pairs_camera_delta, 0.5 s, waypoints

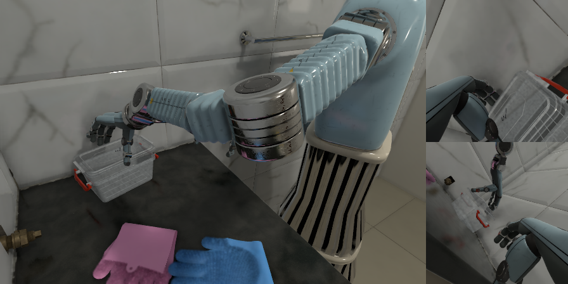R 4 18 900, -56 62 55, -83 -38 -42, 108, tips 16 23 126, 25 155 127, 7 155 127, -11 156 122, -28 156 103. L -272 21 713, -24 92 32, 69 39 -60, 108, tips 16 -19 126, 27 -158 127, 7 -158 132, -12 -164 120, -28 -156 103. Camera 509, 3 -86 -51

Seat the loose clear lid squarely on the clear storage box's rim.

R: position x=+0 y=+0 z=+0 | L: position x=+0 y=+13 z=+10 rotation rx=+0.3 ry=-0.5 rz=+0.8 thumb thumb_x=+0 thumb_y=-2 thumb_z=+1 index index_x=+0 index_y=+4 index_z=+2 middle middle_x=+0 middle_y=+5 middle_z=+2 ring ring_x=+0 ring_y=+0 ring_z=+0
